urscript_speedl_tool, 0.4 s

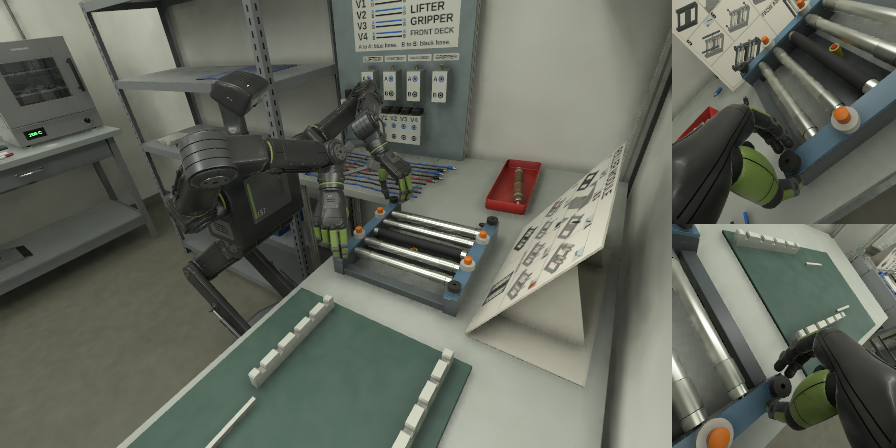R -39 480 670, 0 100 -1, -8 -1 -100, 33, tips 15 23 125, 24 71 126, 6 71 125, -10 40 66, -21 39 60. L 120 480 895, 0 100 0, -74 0 68, 33, tips 15 -23 124, 24 -71 126, 7 -71 125, -10 -40 66, -21 -39 60. Base. Camera 552, -6 52 85, 99 11 0

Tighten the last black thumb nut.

speedl(in_tool([-0.001, -0.003, 0.002, 0.00, 0.00, -2.05]), a=5) # right
rq_move(168) # right
set_thumb([0.000, 0.000, 0.000]) # right
set_index([0.000, 0.000, 0.000]) # right
set_middle([0.000, 0.000, 0.000]) # right
set_ring([0.000, 0.000, 0.000]) # right
set_little([0.000, 0.000, 0.000]) # right
speedl(in_tool([0.001, 0.000, -0.003, -0.01, 0.00, -1.62]), a=5) # left
rq_move(166) # left
set_thumb([0.000, 0.000, 0.000]) # left
set_index([0.000, 0.000, 0.000]) # left
set_middle([0.000, 0.000, 0.000]) # left
set_ring([0.000, 0.000, 0.000]) # left
set_little([0.000, 0.000, 0.000]) # left
set_base([0.000, 0.000, 0.000])
